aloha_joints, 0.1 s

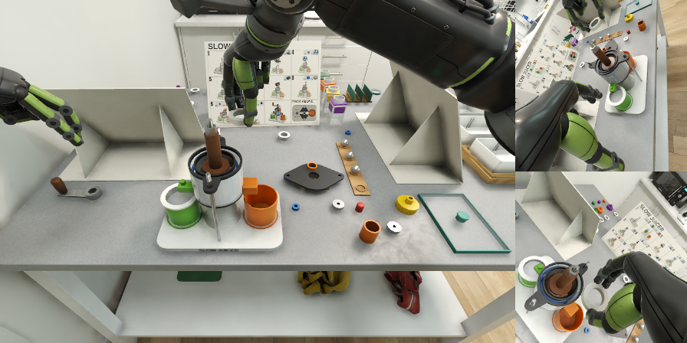R joints 108 18 -74 90 80 -87 52, 494 28 1131, -3 4 -100, 92 38 -1, 39, tips 15 19 124, 24 72 126, 7 73 125, -10 42 58, -22 41 52. L joints 91 73 -49 103 114 -95 -16, 391 319 1127, 0 0 -100, -57 82 0, 96, tips 15 10 124, 24 -104 125, 6 -104 125, -10 -40 66, -22 -39 59. Torso joints 360. Base. Head 0 41. Camera 106 2 1336, 75 0 -66, 0 -100 0
[1.585, 1.279, -0.863, 1.798, 1.984, -1.653, -0.285, 1.00, 0.015, 0.010, 0.124, 0.024, -0.104, 0.125, 0.006, -0.104, 0.125, -0.010, -0.040, 0.066, -0.022, -0.039, 0.059, 1.883, 0.308, -1.291, 1.569, 1.397, -1.511, 0.908, 0.40, 0.015, 0.019, 0.124, 0.024, 0.072, 0.126, 0.007, 0.073, 0.125, -0.010, 0.042, 0.058, -0.022, 0.041, 0.052, 0.360, 0.000, 0.000, 0.000, 0.000, 0.722]

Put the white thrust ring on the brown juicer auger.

[1.587, 1.277, -0.862, 1.798, 1.984, -1.654, -0.283, 1.00, 0.015, 0.010, 0.124, 0.024, -0.104, 0.125, 0.006, -0.104, 0.125, -0.010, -0.040, 0.067, -0.021, -0.039, 0.059, 1.891, 0.169, -1.326, 1.435, 1.354, -1.480, 0.941, 0.25, 0.016, 0.026, 0.123, 0.023, 0.069, 0.125, 0.007, 0.069, 0.124, -0.010, 0.042, 0.057, -0.021, 0.041, 0.052, 0.359, 0.000, 0.000, 0.000, -0.002, 0.723]
